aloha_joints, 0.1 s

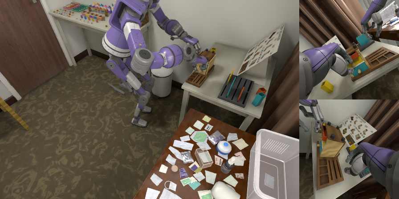R joints 83 64 -80 119 38 -40 42, 500 -162 873, 16 9 -98, 86 49 18, 17, tips 15 31 124, 24 63 125, 6 63 125, -10 40 66. L joints 43 35 -50 130 -5 -61 45, 455 29 874, 39 -16 -91, -84 35 -42, 15, tips 15 -31 124, 24 -62 125, 6 -61 125, -10 -40 66. Torso joints 428. Base. Camera 428 -1124 1590, -19 65 -74, 97 24 -3
[0.743, 0.615, -0.880, 2.266, -0.083, -1.070, 0.792, 0.16, 0.015, -0.031, 0.124, 0.024, -0.062, 0.125, 0.006, -0.061, 0.125, -0.010, -0.040, 0.066, 1.457, 1.111, -1.393, 2.070, 0.660, -0.695, 0.740, 0.18, 0.015, 0.031, 0.124, 0.024, 0.063, 0.125, 0.006, 0.063, 0.125, -0.010, 0.040, 0.066, 0.428, 0.000, 0.000, 0.000]

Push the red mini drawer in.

[0.780, 0.598, -0.891, 2.225, -0.067, -1.061, 0.793, 0.16, 0.015, -0.032, 0.124, 0.024, -0.062, 0.125, 0.007, -0.062, 0.126, -0.010, -0.040, 0.065, 1.457, 1.112, -1.393, 2.071, 0.660, -0.695, 0.740, 0.18, 0.015, 0.030, 0.124, 0.024, 0.062, 0.125, 0.006, 0.062, 0.125, -0.010, 0.040, 0.065, 0.428, 0.000, 0.000, 0.000]
